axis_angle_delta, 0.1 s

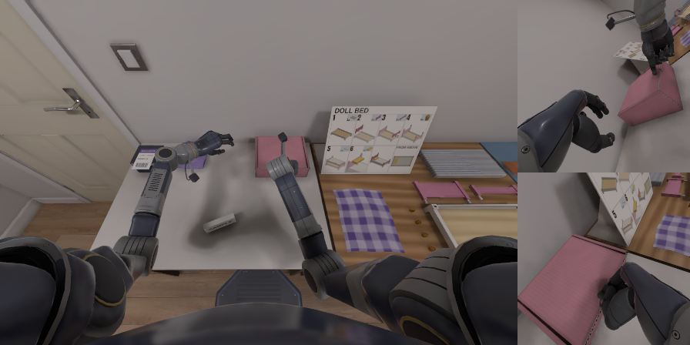R 559 -91 865, 53 38 -76, 19 -93 -33, 0, tips 21 44 80, 17 49 125, 6 44 74, -10 40 66, -22 39 60. L 613 136 921, 53 -43 -73, -30 71 -63, 37, tips 14 -21 125, 24 -73 126, 6 -73 126, -10 -40 66, -22 -39 59. Base. Head 0 56. Camera 104 0 1488, 56 0 -83, 0 -100 0

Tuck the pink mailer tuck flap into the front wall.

right position: -0.9 0.9 -0.7; rotation: -0.06 0.96 0.26 0.8; thumb: 0.0 0.0 0.0; index: -0.2 0.7 0.2; middle: 0.0 -0.1 0.0; ring: 0.0 0.1 0.0; little: 0.0 0.0 0.0
left position: -0.7 3.0 0.8; rotation: -0.19 -0.18 0.96 2.8; gripper: 3.8; thumb: 0.1 0.1 0.0; index: 0.0 0.0 0.0; middle: 0.0 0.0 0.0; ring: 0.0 0.0 0.0; little: 0.0 0.0 0.0
base: 0.0 0.0 0.0
